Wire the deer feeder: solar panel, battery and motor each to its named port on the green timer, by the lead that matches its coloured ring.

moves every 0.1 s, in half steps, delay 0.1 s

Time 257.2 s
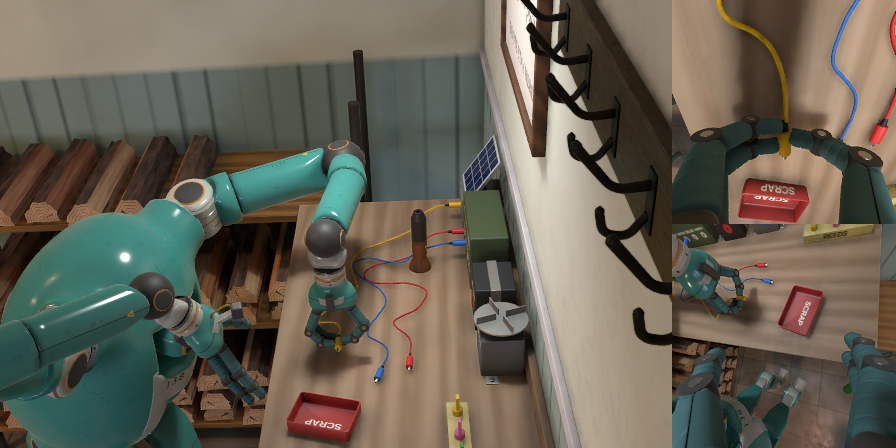C532 R445742541550581530515526405126t500425646i512574647m488574647e360688473 L485775590507599492600493498006t500513628i512491630m488489630e487720668

L581498578504444483500e476484558
L581498578507442483500e480490544
L582498579508440482500e484494533
L582502579510438484500e488498523
L583498577511438485500e494496511
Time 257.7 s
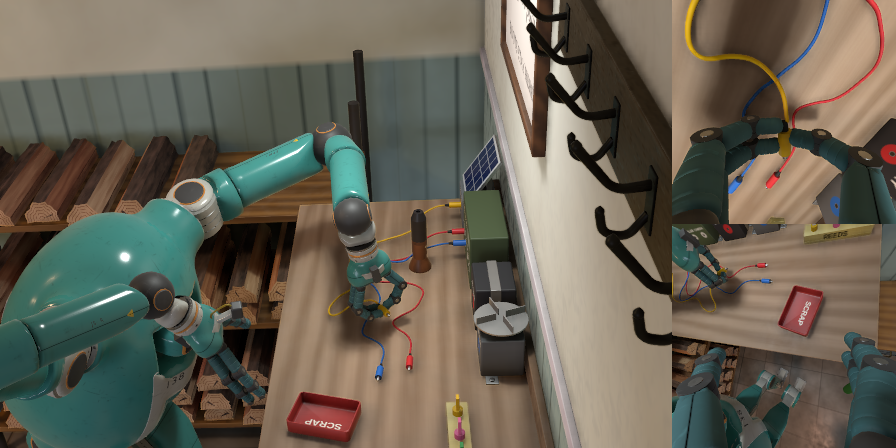C532 R445742541550581530515526405126t500425646i512574647m488574647e360688473 L507774612523597504585478548006t500513628i512491630m488489630e481717683

L585498577514438485500
L583500577515440487500
L580502576515442490500
L577504582515446493500
L570506587513452494500
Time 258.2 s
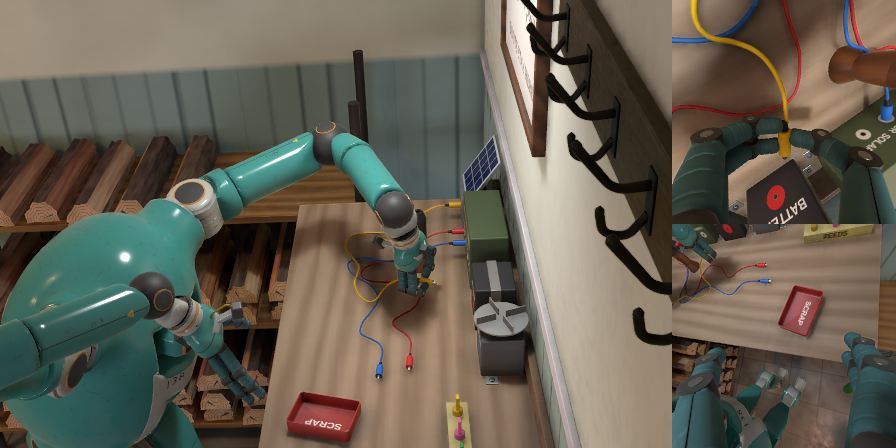C532 R445742541550581530515526405126t500425646i512574647m488574647e360688473 L529773635524592529543463582006t500513628i512491630m488489630e481717683

L549512584512460495500
L530514574510470496500e498500504
L516512552506480498500e495502510
L508508533504488499500e495504510
L503508519e498502504
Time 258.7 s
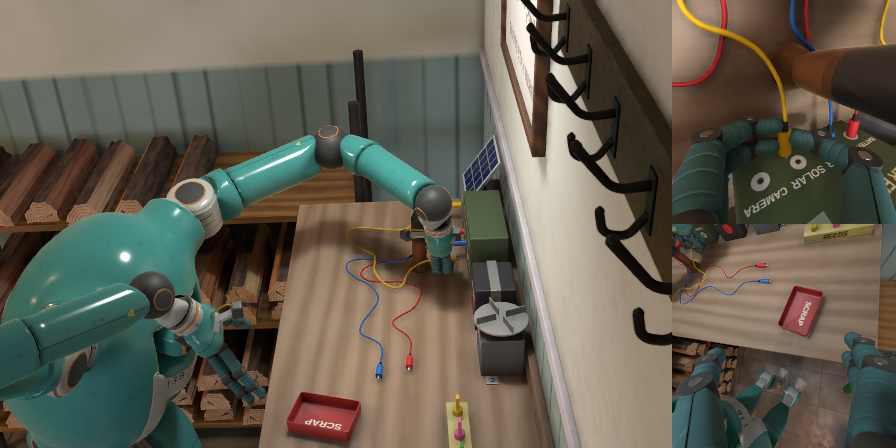C532 R446742541550581530515526405126t500425646i512574647m488574647e360688473 L540776656514589544512454588006t500513628i512491630m488489630e481719684

L502502509502498499500
hold
hold
hold
L504496502501496502500
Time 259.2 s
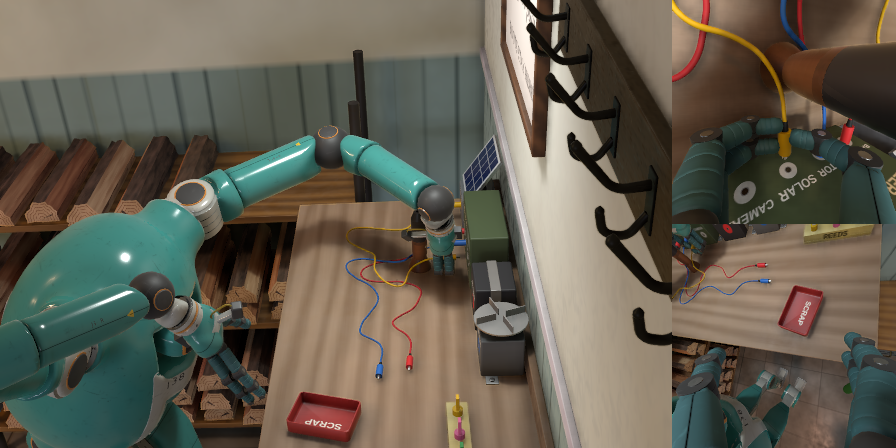C532 R445742541550581530515526405126t500425646i512574647m488574647e360689473 L540777659513588546509453588006t500513628i512491630m488489630e481720684

L508492503500492503500
L514494501
L518498500
L516500500
L514500498
